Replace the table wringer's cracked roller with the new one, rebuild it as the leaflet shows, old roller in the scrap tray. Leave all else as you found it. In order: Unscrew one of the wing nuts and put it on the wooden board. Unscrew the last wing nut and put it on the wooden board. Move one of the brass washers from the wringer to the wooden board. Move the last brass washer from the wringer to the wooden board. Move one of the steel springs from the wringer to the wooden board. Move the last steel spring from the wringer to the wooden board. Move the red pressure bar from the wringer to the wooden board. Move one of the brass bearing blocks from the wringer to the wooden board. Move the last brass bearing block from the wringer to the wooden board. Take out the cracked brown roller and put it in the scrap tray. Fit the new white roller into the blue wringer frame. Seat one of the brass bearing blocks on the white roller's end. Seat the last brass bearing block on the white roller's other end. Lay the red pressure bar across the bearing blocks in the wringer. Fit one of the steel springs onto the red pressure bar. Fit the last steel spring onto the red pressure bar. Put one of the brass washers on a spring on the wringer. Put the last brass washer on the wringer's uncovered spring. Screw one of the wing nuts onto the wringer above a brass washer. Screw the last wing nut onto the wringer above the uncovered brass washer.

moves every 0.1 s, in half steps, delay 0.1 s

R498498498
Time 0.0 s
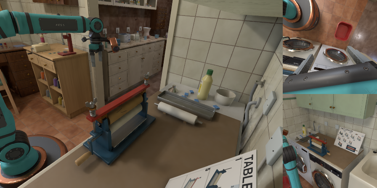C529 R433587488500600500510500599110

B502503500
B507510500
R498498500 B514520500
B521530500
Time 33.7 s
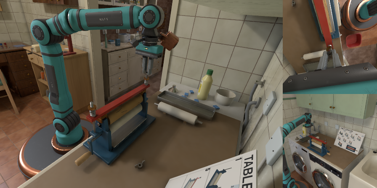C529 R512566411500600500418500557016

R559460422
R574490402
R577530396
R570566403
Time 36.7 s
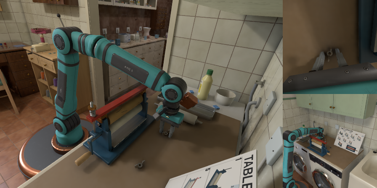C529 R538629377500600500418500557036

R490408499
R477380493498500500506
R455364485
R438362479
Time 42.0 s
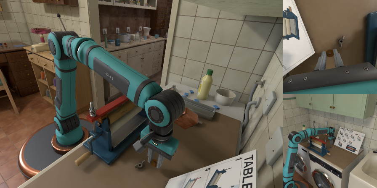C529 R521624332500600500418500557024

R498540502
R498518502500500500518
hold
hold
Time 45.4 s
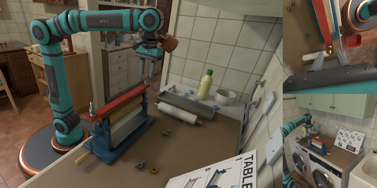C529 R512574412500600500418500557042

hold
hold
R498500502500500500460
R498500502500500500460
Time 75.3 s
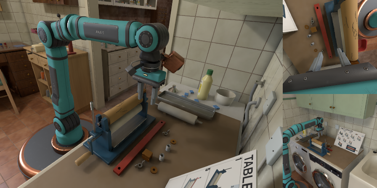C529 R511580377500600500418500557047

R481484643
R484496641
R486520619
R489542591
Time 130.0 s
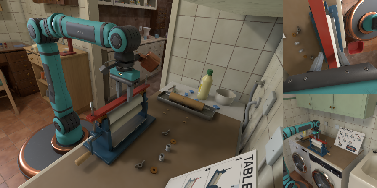C529 R490586380500600500418500557045

R498488500
R498470500
R517454492
R547448477
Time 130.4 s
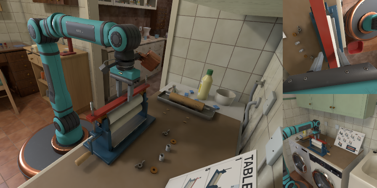C529 R490583379500600500418500557045

R581460461500500500490
R605484448
R614512441
R612540441
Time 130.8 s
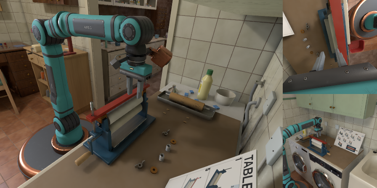C529 R504579373500600500418500557035

R605564444
R592586450
R584598455
R580606457
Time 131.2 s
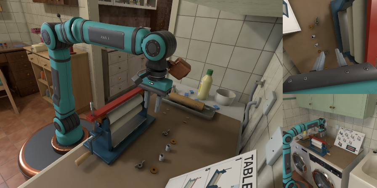C529 R520591364500600501418500557035

R577608459
R575608458
R567598463
R554580470
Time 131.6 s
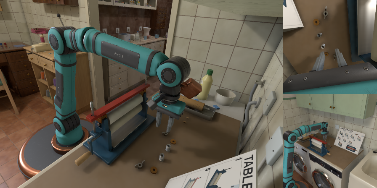C529 R532608357500600500418500557035

R537554480
R519528490
hold
hold
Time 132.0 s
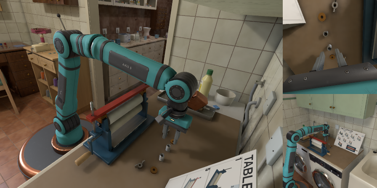C529 R537615355500600500418500557035

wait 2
R500510500
R500526500
R500546502
R498558502
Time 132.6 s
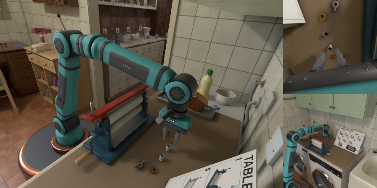C529 R538618355500600500418500557035

R498554502
R498542502
R498524502
hold
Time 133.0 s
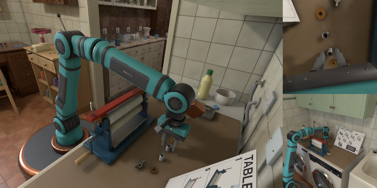C529 R538626354500600500418500557035

hold
R498498502500500500465
hold
hold
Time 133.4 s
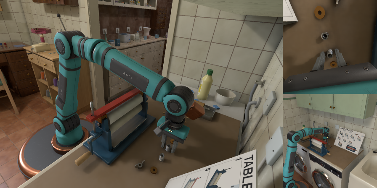C529 R537627355500600500418500557018

hold
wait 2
R500474502
R498448504
R495408511
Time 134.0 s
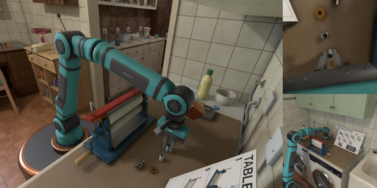C529 R538625354500600500418500557018

R488380521
R477364540
R467362555
R462364568
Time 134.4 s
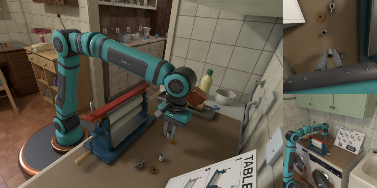C529 R535606359500600500418500557018

R459366574
R459368576
R457368576
R457368576
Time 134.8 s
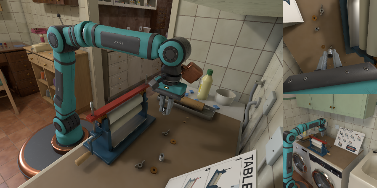C529 R529585370500600500418500557018

R456370579
R455380589
R454396603
R452422619
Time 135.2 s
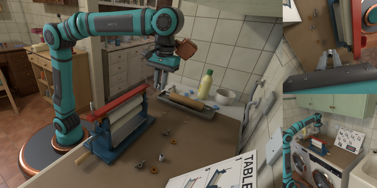C529 R522566383500600500418500557018

R452448633
R453474642
R458496638
R468518605
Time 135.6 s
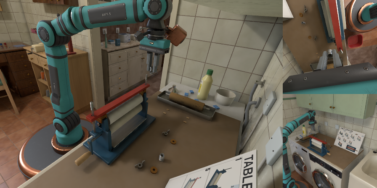C529 R515560404500600500418500557018

R480536564
R491540529
R497532510
R498522504
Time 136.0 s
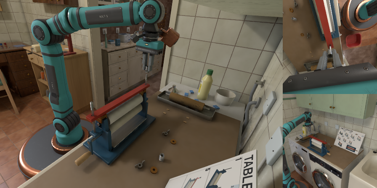C529 R512566412500600500418500557018

R498516502
hold
hold
hold
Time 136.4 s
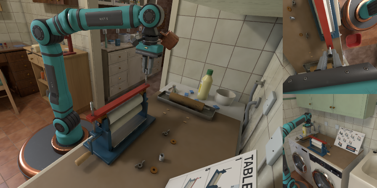C529 R512568412500600500418500557018

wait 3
R498498500
hold
hold
R498516500
R496534500
R496552500
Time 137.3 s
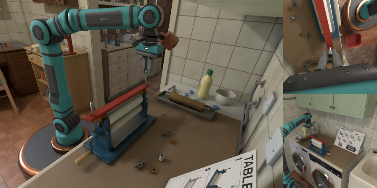C529 R512570412500600500418500557018

R498560500
R498554502
R498540502
R498522502
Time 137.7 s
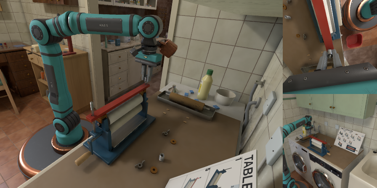C529 R512579412500600500418500557018

hold
hold
hold
R498500502500500500518
hold
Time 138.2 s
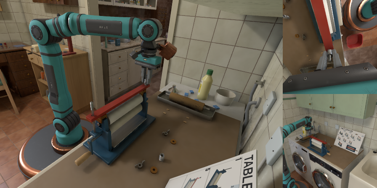C529 R512580412500600500418500557018

hold
hold
R498494500
R498474500
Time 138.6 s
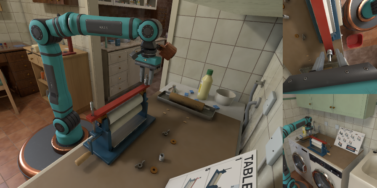C529 R512581412500600500418500557036

R498450498
R499424488
R504410468
R508426430
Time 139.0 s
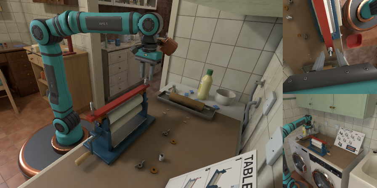C529 R512571410500600500418500557036

R513454393
R516484363
R517502351
R519524353
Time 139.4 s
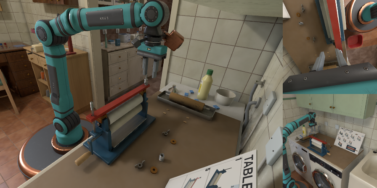C529 R515566392500600501418500557036

R522544360
R525574374
R527596390
R527612403
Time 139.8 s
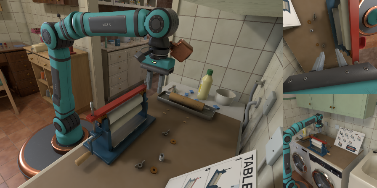C529 R520578369500600501418499557036

R527618410
R526622412
R526622414
R528622417
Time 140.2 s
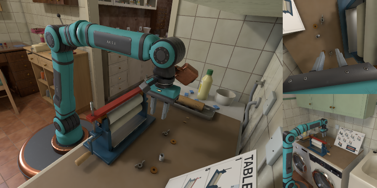C529 R524595357500600501418500557036

R528618419
R524602430
R516578446
R510548467
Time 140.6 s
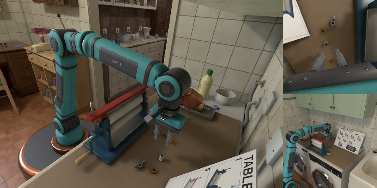C529 R529612345500600501418499557036

hold
hold
hold
hold
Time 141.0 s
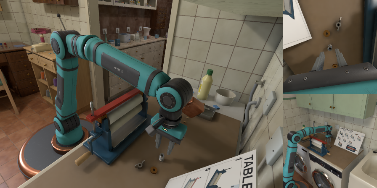C529 R529615343500600500418500557036

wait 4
R500510504
R500524504
R500546504
R498558502
R498554502
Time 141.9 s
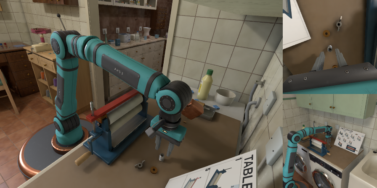C529 R530620343500600500418500557036

R498542502
R498524502
hold
hold
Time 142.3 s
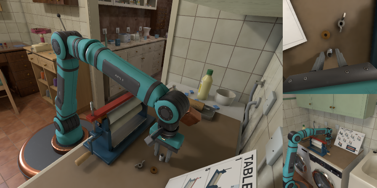C529 R529627343500600500418500557036

R500498502500500500465
hold
hold
R498496502
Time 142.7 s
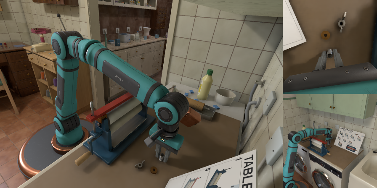C529 R530627343500600500418500557018

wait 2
R498474502
R498448502
R489408505
R477380507
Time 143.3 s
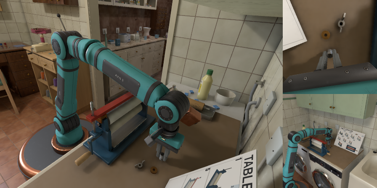C529 R529623343500600500418500557018

R456364511
R438362513
R424366515
R418366517
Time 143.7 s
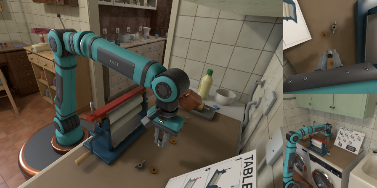C529 R523603344500600500418500557018

R416368516
R417368519
R416368516
R414370516
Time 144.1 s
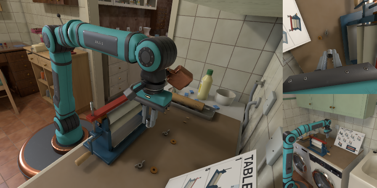C529 R510583346501600500418500557018

R404380515
R390394513
R372422509
R359448504
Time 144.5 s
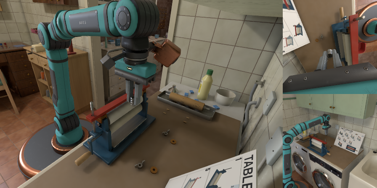C529 R495565348501600500418500557018

R353474501
R357496497
R391518499
R432536500
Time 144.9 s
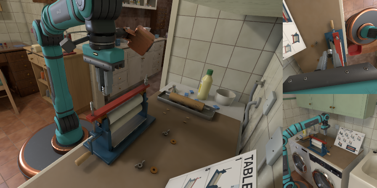C529 R473560348501600501418500557018

R470540500
R490532501
R496522502
R498516502
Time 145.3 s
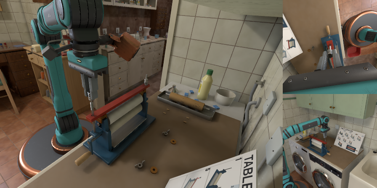C529 R467567347500600501418500557018

hold
hold
R498500504
hold
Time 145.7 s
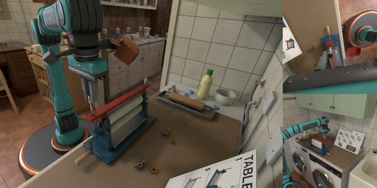C529 R467568347500600500418500557018

hold
hold
R498514502
R498532502
R498552502
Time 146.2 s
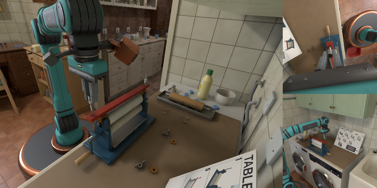C529 R467570347500600501418500557018

R498558502
R498552504
R498540504
hold
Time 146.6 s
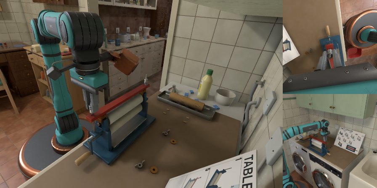C529 R467580347500600500418500557018

R500510502
hold
hold
hold
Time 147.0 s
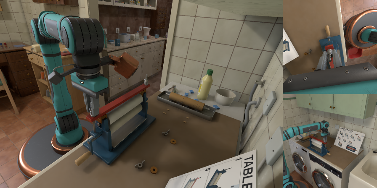C529 R467580347500600500418500557018

R498498502498500500518
hold
hold
hold
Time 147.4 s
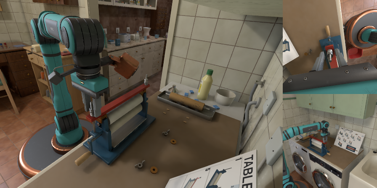C529 R467581347500600500418500557036

R498494504
R498476504
R500452504
R511424505
R529410511500500500507
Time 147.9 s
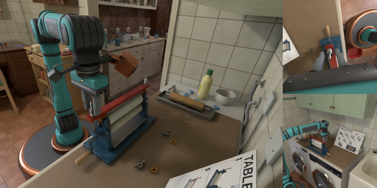C529 R467577347500600500418500557036

R564424524
R598452538
R626478545
R639494550
